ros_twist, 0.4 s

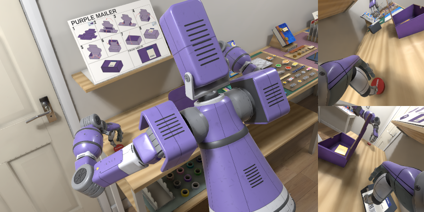R 558 -320 927, 1 0 -100, 17 99 0, 44, tips 15 17 124, 22 76 126, 4 77 125, -13 76 121. L 511 251 854, 1 -1 -100, -58 81 -2, 25, tips 15 -24 124, 23 -64 125, 6 -63 125, -10 -40 66. Base. Camera -537 452 1736, 76 -33 -56, -47 -88 -12

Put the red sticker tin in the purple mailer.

right_twist: {linear: {x: 0.000, y: 0.000, z: 0.000}, angular: {x: 0.00, y: 0.00, z: 0.00}}
right_gripper: {position: 0.044}
right_thumb: {thumb_x: 0.000, thumb_y: 0.000, thumb_z: 0.000}
right_index: {index_x: 0.000, index_y: 0.000, index_z: 0.000}
right_middle: {middle_x: 0.000, middle_y: 0.000, middle_z: 0.000}
right_ring: {ring_x: 0.000, ring_y: 0.000, ring_z: 0.000}
left_twist: {linear: {x: 0.000, y: 0.000, z: 0.000}, angular: {x: 0.00, y: 0.00, z: 0.00}}
left_gripper: {position: 0.010}
left_thumb: {thumb_x: 0.000, thumb_y: -0.014, thumb_z: 0.000}
left_index: {index_x: 0.000, index_y: 0.017, index_z: 0.000}
left_middle: {middle_x: 0.000, middle_y: 0.016, middle_z: 0.000}
left_ring: {ring_x: 0.000, ring_y: 0.000, ring_z: 0.000}
cmd_vel: {linear: {x: 0.000, y: 0.000}, angular: {z: 0.000}}
